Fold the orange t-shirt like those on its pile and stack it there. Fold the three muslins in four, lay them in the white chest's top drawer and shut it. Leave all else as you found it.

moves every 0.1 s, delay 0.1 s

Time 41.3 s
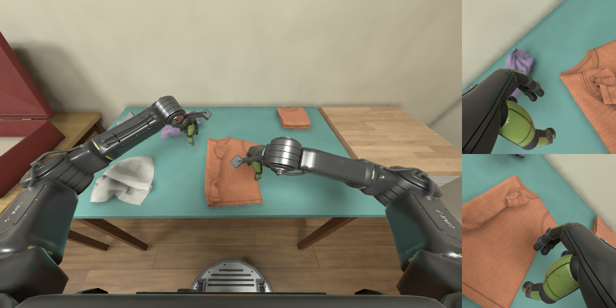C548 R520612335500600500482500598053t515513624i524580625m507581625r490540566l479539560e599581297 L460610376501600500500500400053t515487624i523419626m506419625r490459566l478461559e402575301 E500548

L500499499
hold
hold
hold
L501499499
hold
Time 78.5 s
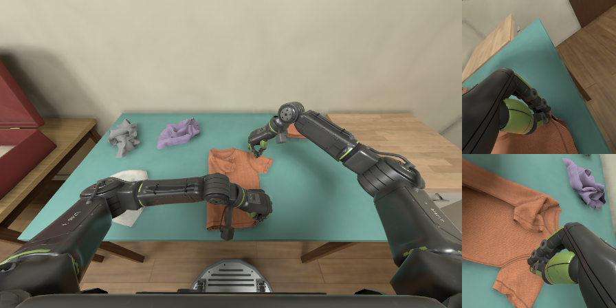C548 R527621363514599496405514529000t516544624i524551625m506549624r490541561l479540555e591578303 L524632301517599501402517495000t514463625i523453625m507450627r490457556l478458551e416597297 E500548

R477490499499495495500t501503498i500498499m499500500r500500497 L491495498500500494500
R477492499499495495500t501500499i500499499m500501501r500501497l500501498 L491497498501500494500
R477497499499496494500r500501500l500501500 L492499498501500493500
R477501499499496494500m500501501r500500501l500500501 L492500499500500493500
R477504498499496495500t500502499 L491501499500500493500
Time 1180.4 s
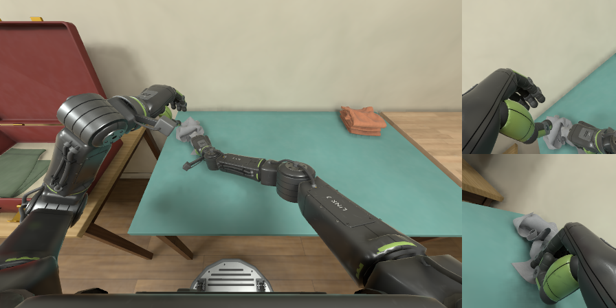C548 R456638387473583548459445573000t521544580i517549625m506543575r490541566l478539560e542589307 L463564348514585551478553418028t515475625i521431625m504431625r488431621l472429609e397590289 E500548

Ri500499500
hold
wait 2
Ri500499499
R501499498
R502499494500499500500i500498499
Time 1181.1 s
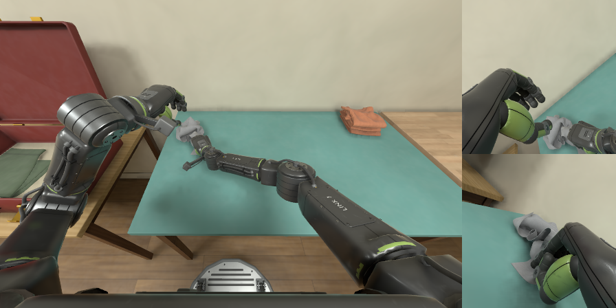C548 R456638387473583548459445573000t521544580i517549625m506543575r490541566l478539560e542589307 L463564348514585551478553418028t515475625i521431625m504431625r488431621l472429609e398590289 E500548

R503500490
R504500486500499500500
R505501483499498500500i500497499
R506502481499498500500
R506503481500498500500
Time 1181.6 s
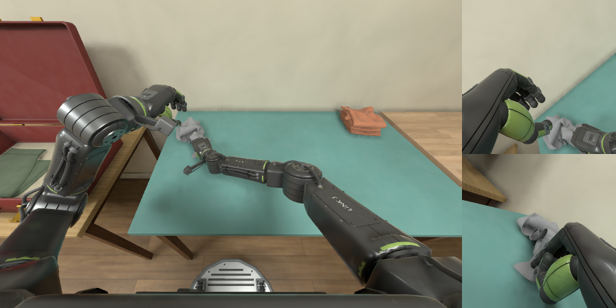C548 R458638381472584547457445572000t521544580i517549625m506543575r490541566l478539560e548590307 L463564348514585551478553418028t515475625i521431625m504431625r488431621l472429609e398590289 E500548

R506503481500498500500i500495498
R506504481500497499500i501493498
R507504481499497499500
R508505481499497500500i501492497
R508505480499496500500i501491496
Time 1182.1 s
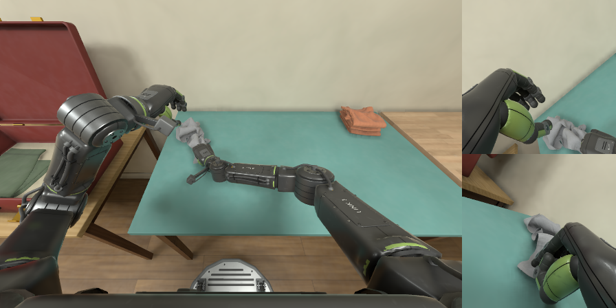C548 R460639371470584546454445570000t521544580i517551626m506543575r490541566l478539560e556592307 L462564348514585551478553418028t515475625i521431625m504431625r488431621l472429609e397590289 E500548

R509505480499496500500i501491496
R509506481499496499500i501491496
R510506481499496499500i501491497
R510506481499496500500i502489496
R510506481499496500500
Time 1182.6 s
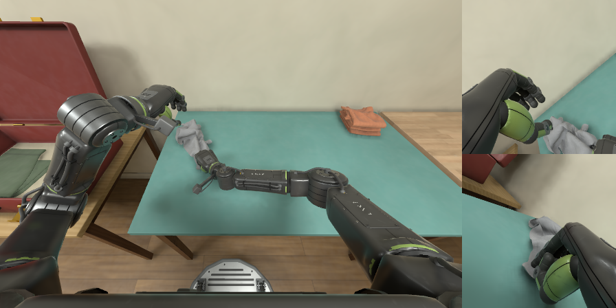C548 R464639362467584544449445566000t521544580i517550625m506543575r490541566l478539560e565594305 L462564348514585551478553418028t515475625i521431625m504431625r488431621l472429609e397590289 E500548

R511506481499496499500
R511506482499496499500i502487494
R511506482499496499500i503486494
R512506482499496499500i503485494
R513507482499496499500
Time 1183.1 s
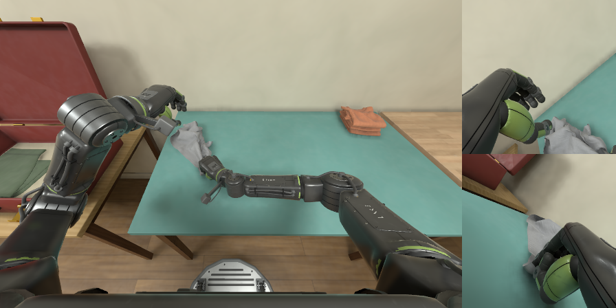C548 R469638352463583541445445562000t521544580i517546624m506543575r490541566l478539560e574595303 L462564348514585551478553418028t515475625i521431625m504431625r488431621l472429609e397590289 E500548

R513507482499495499500i502490495
R513507482499495499500i502490495
R514507482499496500500
R514507483499495500500
R514507484499495499500
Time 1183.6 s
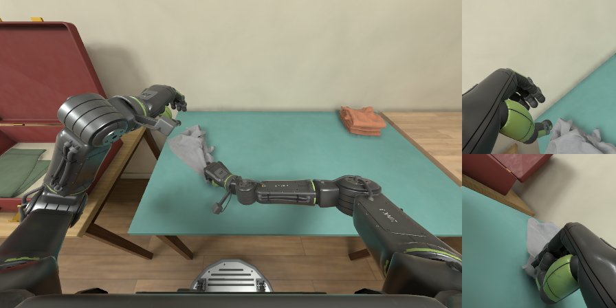C548 R475638343460583538440445558000t521544580i518543623m506543575r490541566l478539560e583595299 L462564348514585551478553418028t515475625i521431625m504431625r488431621l472429609e397590289 E500548

R512507487500496499500i502491496
R509506490
R505506494499499499500
Ri502492496
Ri502492496
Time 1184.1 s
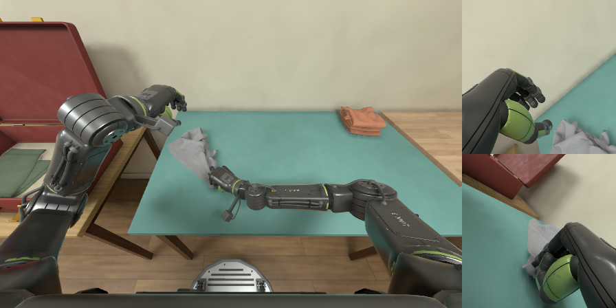C548 R479638338458583536436445554000t521544580i518544623m506543575r490541566l478539560e589594297 L462564348514585551478553418028t515475625i521431625m504431625r488431621l472429609e397590290 E500548

hold
hold
R502505497i498494497
R502504497i497496498
R502503498
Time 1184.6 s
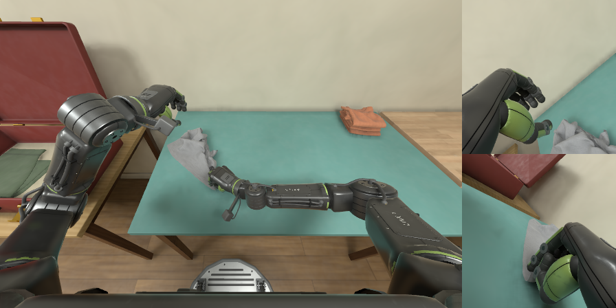C548 R479638338458584535436445554000t521544580i521541622m506543575r490541566l478539560e589594297 L462564348514585551478553418028t515475625i521431625m504431625r488431621l472429609e397590289 E500548

R502502500i501494497
Ri501495497
B499499500
Ri501496498 B496493500
R502502499i500498499 B491483500
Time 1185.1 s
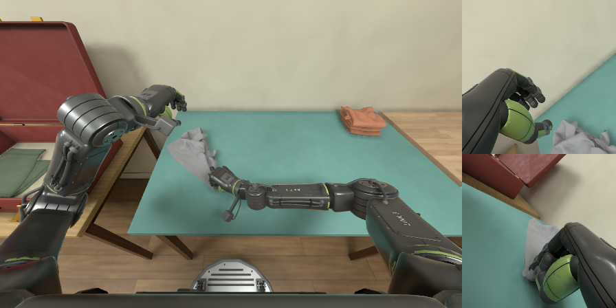C548 R480638337458584535436446554000t521544580i519539621m506543575r490541566l478539560e589593297 L463564348514585551478553418028t515475625i521431625m504431625r488431621l472429609e397590289 E500548

B486473500
Ri500497499 B481464499
B476457499
Ri500497499 B473451499
Ri499497498 B471447500
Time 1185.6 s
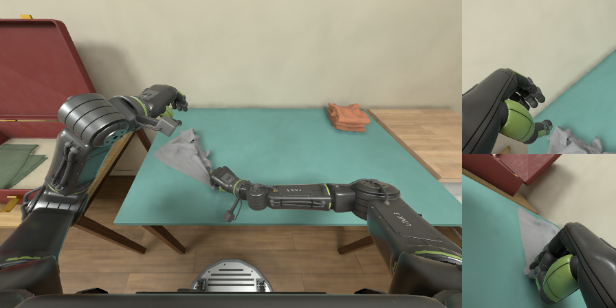C548 R480638337458584535436445554000t521544580i518543623m506543575r490541566l478539560e587593297 L463564348514585551478553418028t515475625i521431625m504431625r488431621l472429609e395589291 E500548

B470443500
Ri499498498 B469443499
Ri498499499 B469444499
Ri499498499 B471446499
Ri499496499 B473450499
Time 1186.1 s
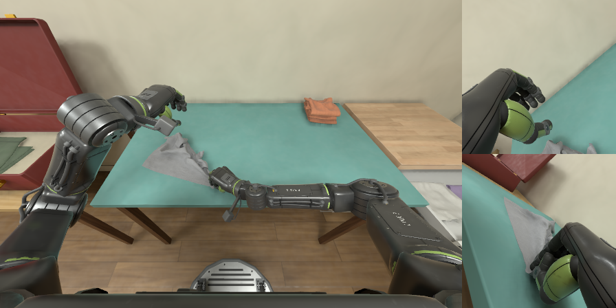C548 R479638337458584535436445554000t521544580i518544622m506543575r490541566l478539560e586593298 L462564348514585551478553418028t515475625i521431625m504431625r488431621l472429609e394590291 E500548

Ri500495498 B476457499
B480463500
Ri499497498 B485472500
Ri499499499 B490481500
B495491500
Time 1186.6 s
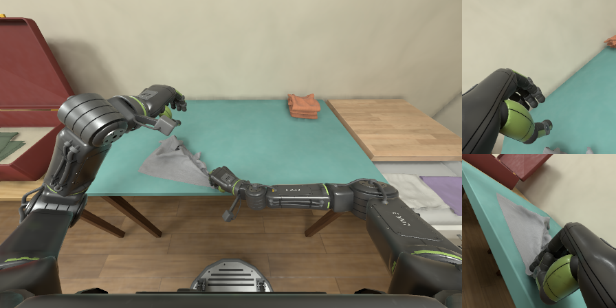C548 R479638338458584535436445554000t521544580i518541622m506543575r490541566l478539560e588594297 L462564348513585552478553418028t515475625i521431625m504431625r488431621l472429609e396590290 E500548

hold
hold
Ri499498499
hold
hold
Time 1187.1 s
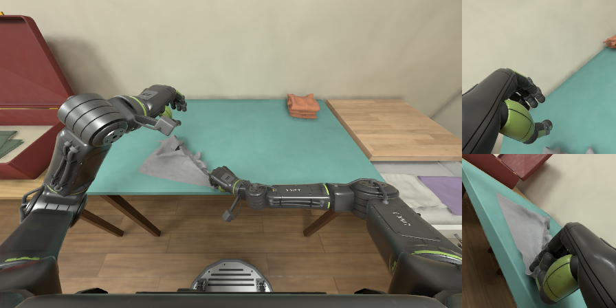C548 R480638337458584535436446554000t521544580i518541621m506543575r490541566l478539560e590593296 L462564348514585551478553418028t515475625i521431625m504431625r488431621l472429609e398590289 E500548

R502495498i499498499
R503491497
R503488498i499502501
R501488500i498506503
R498488504i499507503
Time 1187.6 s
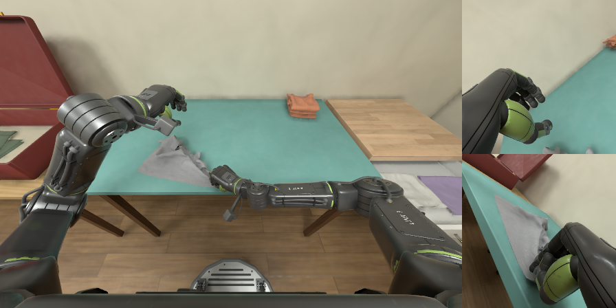C548 R481635336458584535436446554000t521544580i518542622m506543575r490541566l478539560e591591297 L462564348514585551478553418028t515475625i521431625m504431625r488431621l472429609e397590289 E500548

R496490508
R495493510
R495496508
R498498505
R500498501
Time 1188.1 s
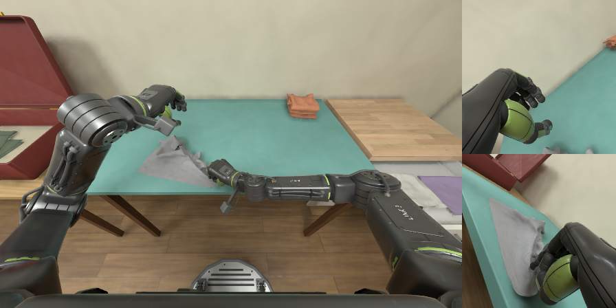C548 R478631341458584535436446554000t521544580i518545624m506543575r490541566l478539560e589588300 L462564348514585551478553418028t515475625i521431625m504431625r488431621l472429609e397590289 E500548

hold
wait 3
R500500499
hold
hold
R500499499
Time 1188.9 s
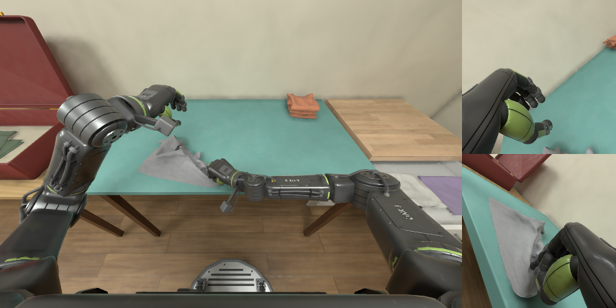C548 R478631341458584535436446554000t521544580i518545624m506543575r490541566l478539560e588588300 L462564348514585551478553418028t515475625i521431625m504431625r488431621l472429609e397590289 E500548

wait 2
R503496498499498499500
R506493496498496497500
R509490495497495495500
R511487495496494494500
R512486495495493493500e505455513
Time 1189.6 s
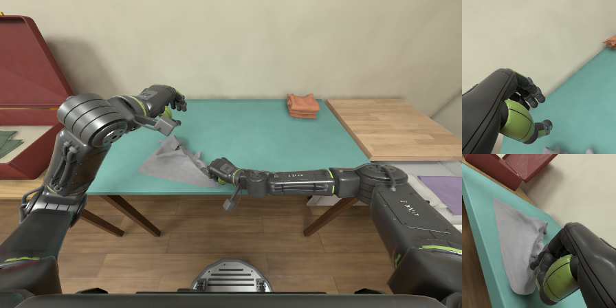C548 R480629340460587531431450552000t521544580i518545624m506543575r490541566l478539560e590582302 L462564348514585551478553418028t515475625i521431625m504431625r488431621l472429609e397590289 E500548

R511487495495493493500e502453512
R509489496496495495500
R506492496497496496500
hold
R501497499
